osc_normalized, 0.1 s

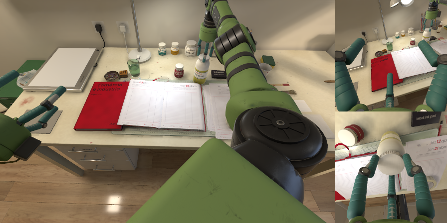R 464 -640 169, 0 -1 -100, -41 -91 1, 52. L 455 -20 367, 53 -84 -7, -78 -52 33, 102. Camera 103 -50 605, 44 -41 -80, -69 -73 0

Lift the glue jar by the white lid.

[0.001, 0.003, -0.002, 0.009, -0.012, -0.310, 0.16, 0.000, 0.000, 0.000, 0.000, 0.000, 0.000, -1.00]
